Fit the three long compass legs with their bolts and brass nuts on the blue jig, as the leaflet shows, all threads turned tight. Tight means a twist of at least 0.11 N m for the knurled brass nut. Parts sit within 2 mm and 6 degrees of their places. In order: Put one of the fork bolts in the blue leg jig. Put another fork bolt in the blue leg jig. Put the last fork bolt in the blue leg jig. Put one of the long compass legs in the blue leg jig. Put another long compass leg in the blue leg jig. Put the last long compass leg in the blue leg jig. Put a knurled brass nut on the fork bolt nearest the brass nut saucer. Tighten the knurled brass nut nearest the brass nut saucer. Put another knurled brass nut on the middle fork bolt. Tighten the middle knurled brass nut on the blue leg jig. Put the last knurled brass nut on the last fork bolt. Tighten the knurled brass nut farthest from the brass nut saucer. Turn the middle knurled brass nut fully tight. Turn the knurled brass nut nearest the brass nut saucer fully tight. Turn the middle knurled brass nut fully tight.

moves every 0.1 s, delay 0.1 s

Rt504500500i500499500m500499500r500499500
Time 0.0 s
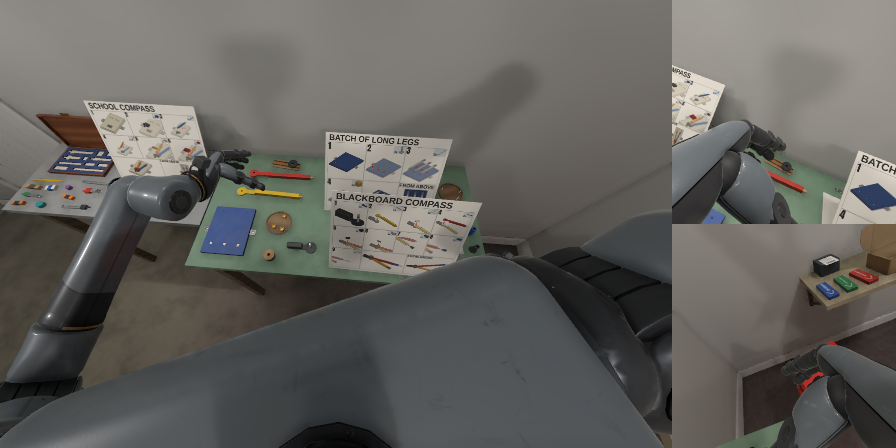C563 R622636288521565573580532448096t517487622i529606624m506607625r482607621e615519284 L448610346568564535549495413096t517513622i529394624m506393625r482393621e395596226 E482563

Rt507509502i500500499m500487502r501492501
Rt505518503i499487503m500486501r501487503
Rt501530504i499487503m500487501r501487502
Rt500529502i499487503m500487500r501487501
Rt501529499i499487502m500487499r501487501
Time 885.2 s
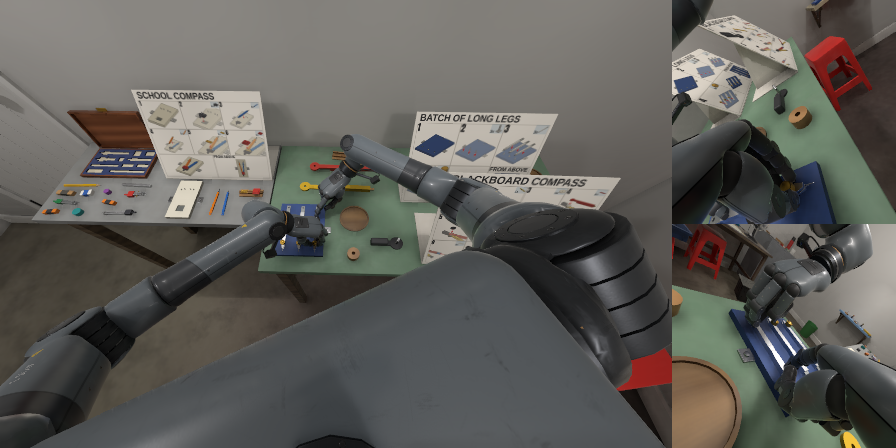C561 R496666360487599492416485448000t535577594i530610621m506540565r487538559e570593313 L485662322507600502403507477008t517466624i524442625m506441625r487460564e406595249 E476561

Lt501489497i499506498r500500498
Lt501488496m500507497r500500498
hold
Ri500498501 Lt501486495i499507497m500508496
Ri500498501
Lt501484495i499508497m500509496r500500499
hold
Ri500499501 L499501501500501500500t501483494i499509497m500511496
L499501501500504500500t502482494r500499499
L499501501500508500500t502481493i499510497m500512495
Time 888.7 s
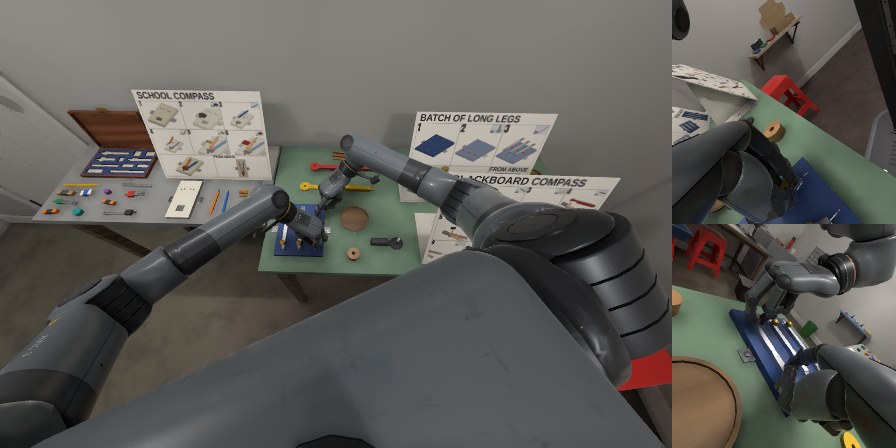C561 R496667360487599492416485448000t535577594i530610620m506540565r487538559e570593313 L485662322508600498403508523003t516463623i524444624m506443624r486457556e412591261 E476561

Ri500498501 L500501499500501500500
hold
hold
L500500499500502500500
L500500499500504500500
L500501499500505500500
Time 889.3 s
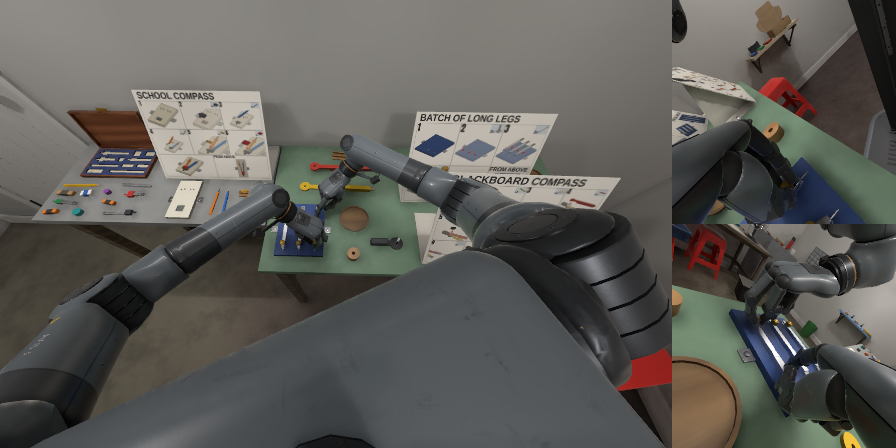C561 R496667360487599492416485448000t535577594i530610620m506540565r487538559e570593313 L485662322508600498404508526003t516463623i524444624m506443624r486457556e412591261 E476561

Ri500497501 L500500499500505501500
L500500499500504501500
L500501499500504500500
hold
hold
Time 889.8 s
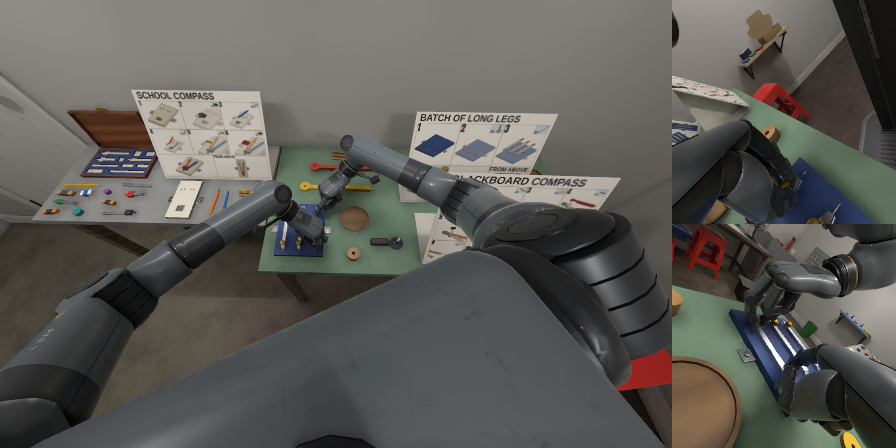C561 R496667360487599492416485448000t535577594i530610621m506540565r487538559e570593313 L485662322507600498406508533004t516463623i524443624m506443624r486457556e414590264 E476561

Lt502479492i499512496m500511495
Lt500493498i500504499m500504499
Lt500501500i500499500m500499500
Lt499501500
L499501499t499501499i500498499m500498499
Lt499501500i500498500m500498500
Lt500505500i501493500m500494500r500501502
Lt501507500i501492500m500493500r500501505
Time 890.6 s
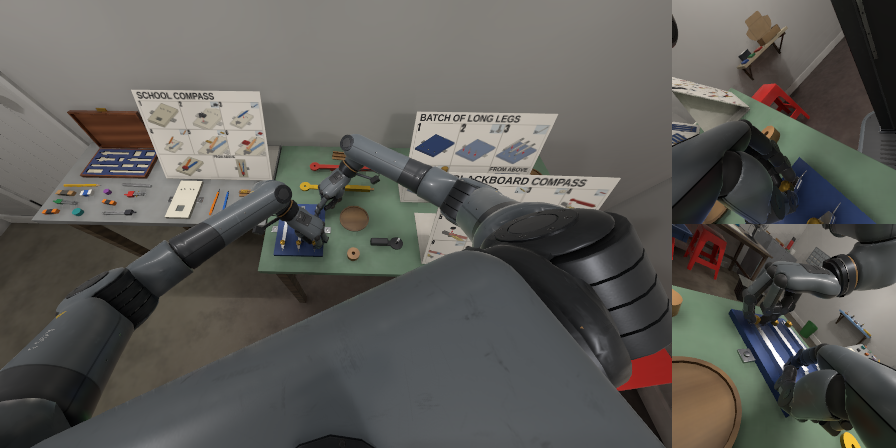C561 R496666360487599492416485448000t535577594i530610621m506540565r487538559e570593313 L485662322507600498406508533010t516466623i525441624m506440624r486457556e414590264 E476561

Lt501505500r500501505
Ri500498501 Li500498500m500498500r500501505
Ri500498501 Lr500501505
Ri500498501 Lm500501500r500501504
Lr500501503
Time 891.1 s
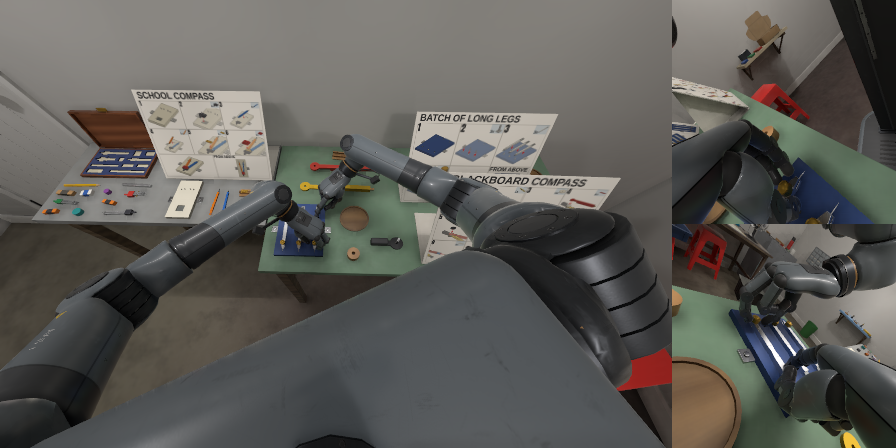C561 R496666360487599492416485448000t535577594i530610621m506540565r487538559e570593313 L485662322507600498406507533022t516473623i525434624m506434624r487459564e414590264 E476561

hold
hold
R500497500 L500495500
R500493500 L500490500
R498491500 L499487500500498500500
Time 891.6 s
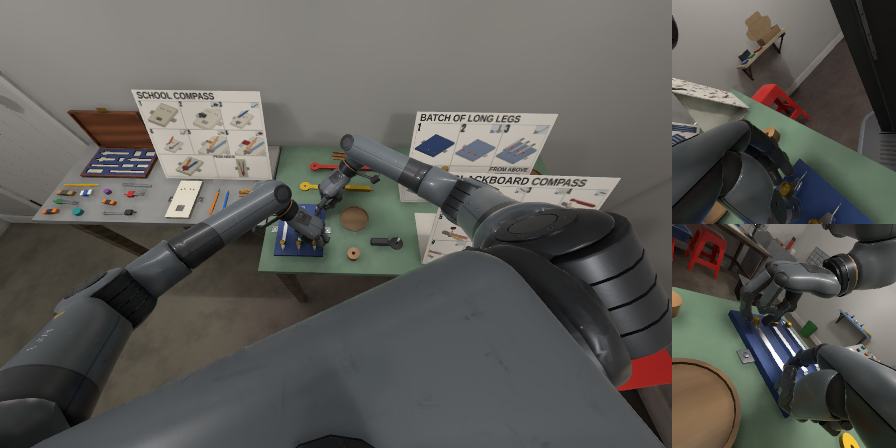C561 R496665360487599492416485448000t535577594i529608621m506540565r487538559e571593313 L485660322507600498406507533022t516473623i525434624m506434624r487460566e413590263 E476561

R495491500i500501499 L497486500500496500500
R489493500 L491489500500489500500
R484495501i500502499 L485494501500481500500
R481498500 L480498500500477500500
R479500500 L480500500500475500500e478500474
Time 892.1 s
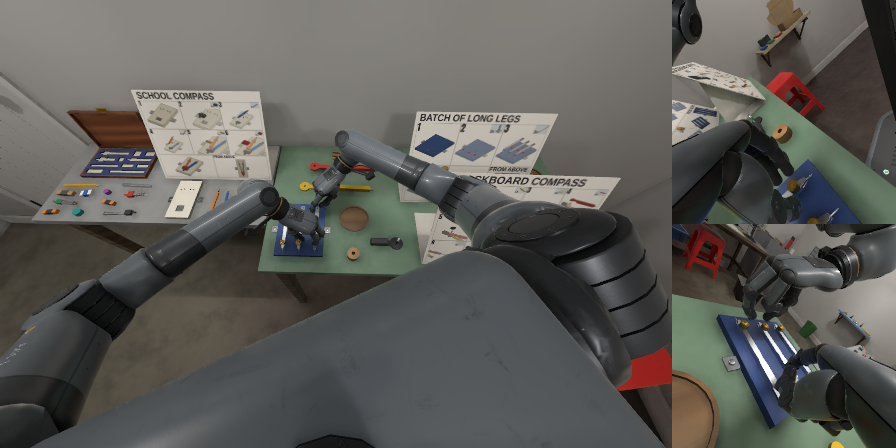C561 R491662360488599493416486448000t535577594i529610620m506540565r487538559e569592314 L480656322507600499401507513022t516473623i525434624m506434624r487460566e407589258 E476561

R482503500 L482502500500477500500
R485506500 L485504501500481500500
R491507501 L491507501500487500500
R496507501 L496510500500494500500
R499506500 L499511500
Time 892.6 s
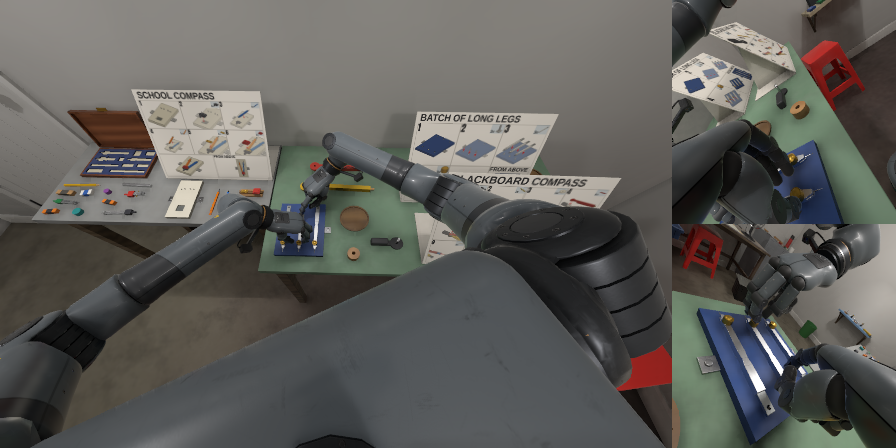C561 R483665361488599492416486448000t535577594i530610620m506540565r487538559e562593316 L473658323507600501403507479022t516473623i525434624m506434624r487460566e399590247 E476561

R500505500 L500510500
R501504500 L500508499
R500502500 L500506499
L500503500
R500501500
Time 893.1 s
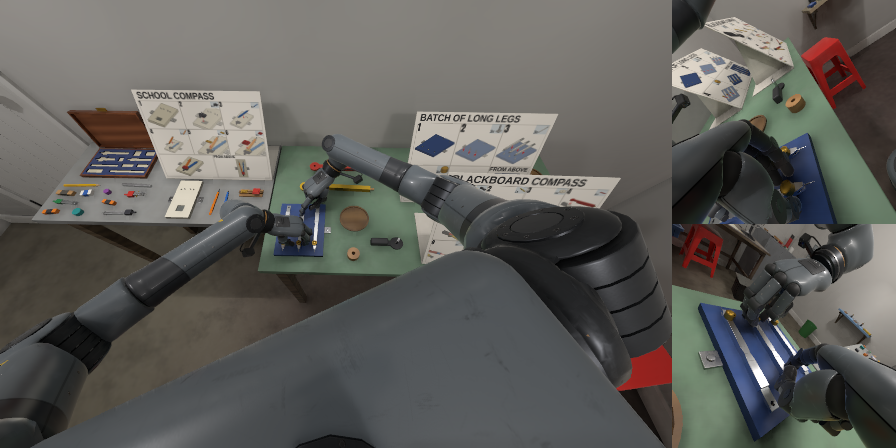C561 R483666361487599493416485448000t535577594i530611620m506540565r487538559e561594316 L472662323507600501403507479022t516473623i525434624m506434624r487460566e400592247 E476561

Ri500499501
hold
Lt500499500i500502500m500502500
Lt500496500i500504500m500505500
hold
L500500501i500504500m500505500
Lt500497500i500504500m500505500
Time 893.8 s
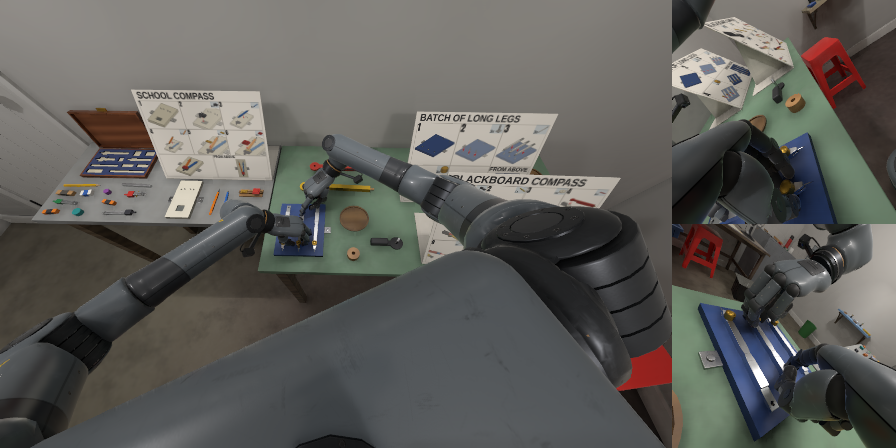C561 R483666361487599492416485448000t535577594i530611621m506540565r487538559e560594316 L472662323507600501403507479015t517470623i525437624m506438624r487460566e400592247 E476561

Li500504500m500499500
Lt500497500i500504500m500499500
Lt500502500
Ri500500499 Lt501491497i500504498m500506498r500500499
Lt502482494i499509497m500511496r500500497
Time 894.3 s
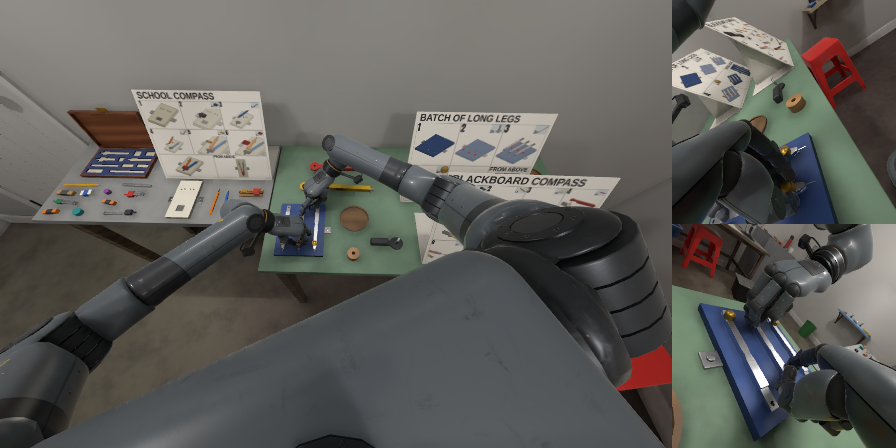C561 R483666361487599492416485448000t535577594i530611621m506540565r487538559e560594316 L472662323507600501403507479011t516468623i525441625m506440625r487460566e400592247 E476561

Ri500499500 Li499508497
Lt502483494i499509497m500510495r500500497
Ri500498501 Lt503481493i499510496m500512494r500500497
Ri500498501 L499500500500499500500t504478491i499512495m500514493
Ri500498501 Lt505476490i499513494m500515492r500500497
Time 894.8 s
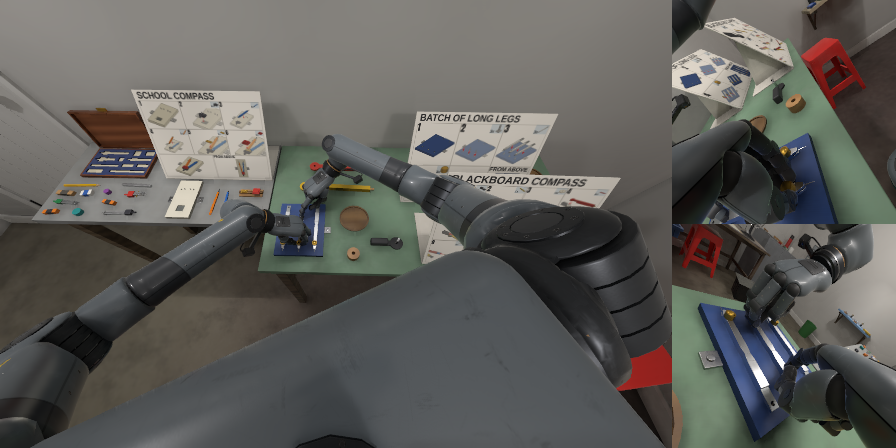C561 R483666361487599492416485448000t535577594i530611620m506540565r487538559e560594316 L472662323507600502403508479007t515465622i524442624m506440625r487460561e400592247 E476561

Lt505474489i499514494m500516492
Ri500497501 Lr500499497
Li499513495
hold
Lt506475489r500499499
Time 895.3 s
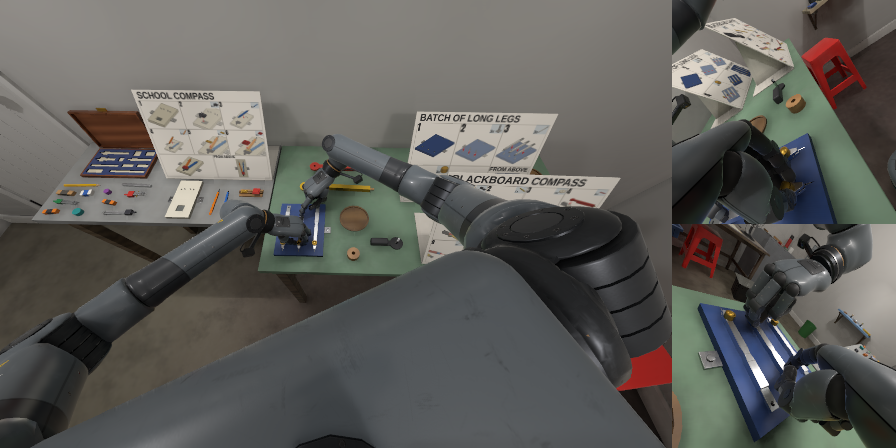C561 R483666361487599492416485448000t535577594i530610620m506540565r487538559e560594316 L472662323508600502403508479006t515464622i524442624m506440625r487459558e400592247 E476561

hold
hold
L499500501500504500500
Ri500497501 L499500501500508500500t507476490m500517491r500499499
L499500502500510500500
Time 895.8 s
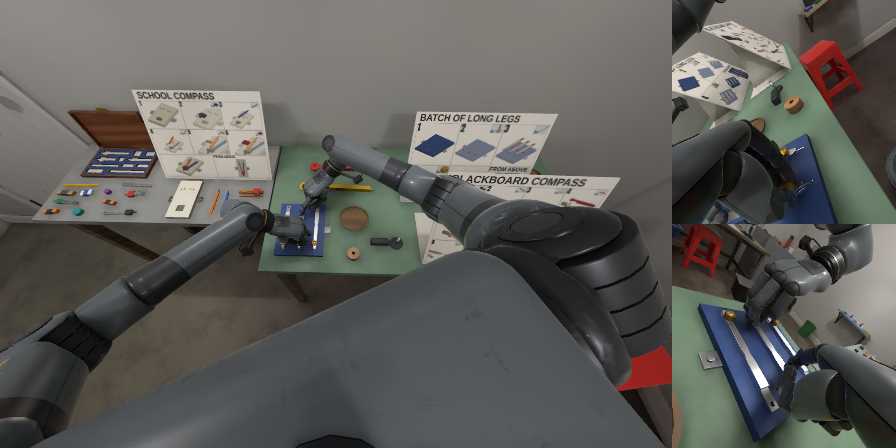C561 R483666361487599492416485448000t535577594i530610620m506540565r487538559e560594316 L472662323508600501401508485005t515463622i524442624m506441625r487458557e401591248 E476561

L499500501500510501500
L499500501500510501500
Ri500497502 L500500501499508500500
L500500501499505500500
hold
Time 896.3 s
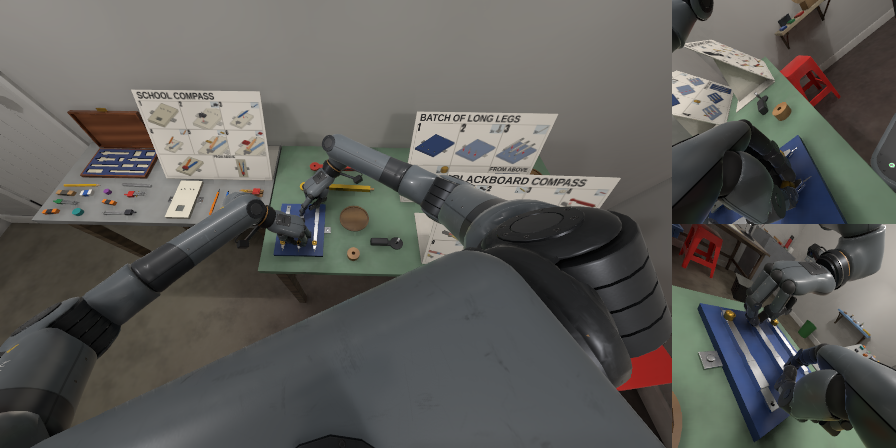C561 R483666361487599492416485448000t535577594i530610621m506540565r487538559e560594316 L472662323508600500400508500004t518463622i524442624m506443624r486457556e402590252 E476561

Ri500498501
Ri500498501
hold
Ri500497501 L500500500500503500500
L500500500500506500500
L500500500500507500500
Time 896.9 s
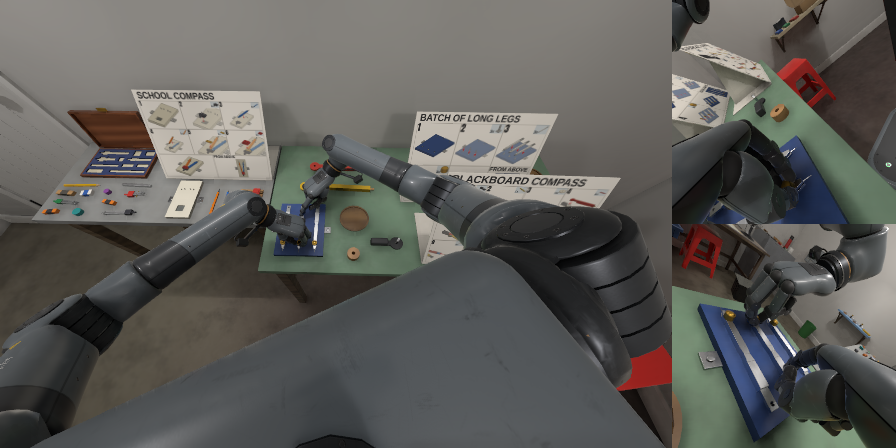C561 R483666361487599492416485448000t535577594i530610621m506540565r487538559e560594316 L472662323507600500400507506004t518463622i524442624m506443624r486457556e404590254 E476561

Ri500498500 L499500500500507500500t503477490i499514494m500514492
L499500499500507500500
L500500499500506500500t501483494i499511496m500510495
Lt501484494i499510496
Lt500485494i499509496m500509495
